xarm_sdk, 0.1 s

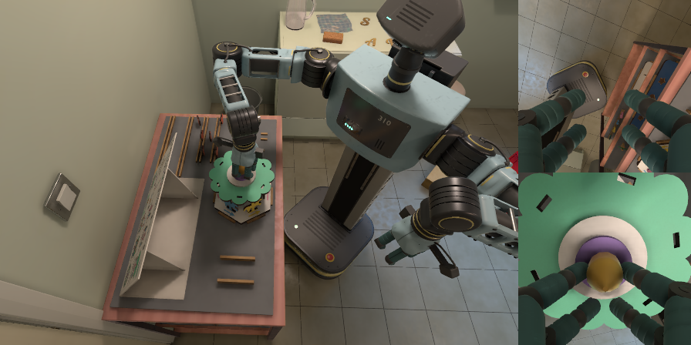R 411 -193 190, -2 -2 -100, -87 -49 3, 24, tips 19 -20 131, 19 20 131, -19 12 129, -19 -12 129. L 360 251 307, 0 0 -100, 91 -41 0, 33, tips 19 25 131, 19 -25 131, -19 -25 131, -19 25 131. Base. Camera 717 186 936, -37 -39 -84, -72 69 0
right.set_servo_cartesian([411.4, -192.7, 190.1, 178.4, -0.4, -60.8])
right.set_gripper_position(184)
right.move_thumb(18.6, -20.2, 131.4)
right.move_index(18.6, 20.2, 131.0)
right.move_middle(-18.6, 12.2, 129.2)
right.move_ring(-18.6, -11.8, 129.2)
left.set_servo_cartesian([359.5, 250.7, 306.7, 180.0, -0.1, 65.8])
left.set_gripper_position(251)
left.move_thumb(18.6, 24.7, 131.0)
left.move_index(18.6, -24.5, 131.3)
left.move_middle(-18.6, -25.2, 131.1)
left.move_ring(-18.6, 24.7, 130.8)
base.move(0.0, 0.0, 0.0)

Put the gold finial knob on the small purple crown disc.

right.set_servo_cartesian([422.4, -190.9, 189.6, 178.4, -0.5, -95.3])
right.set_gripper_position(71)
right.move_thumb(18.7, -16.8, 130.3)
right.move_index(18.1, 14.9, 129.8)
right.move_middle(-18.6, 15.3, 129.8)
right.move_ring(-18.6, -14.1, 129.8)
left.set_servo_cartesian([359.7, 250.2, 306.5, 180.0, -0.1, 65.8])
left.set_gripper_position(253)
left.move_thumb(18.6, 24.4, 131.1)
left.move_index(18.6, -24.8, 131.3)
left.move_middle(-18.6, -25.4, 131.1)
left.move_ring(-18.6, 24.0, 130.4)
base.move(0.0, -0.2, 0.0)
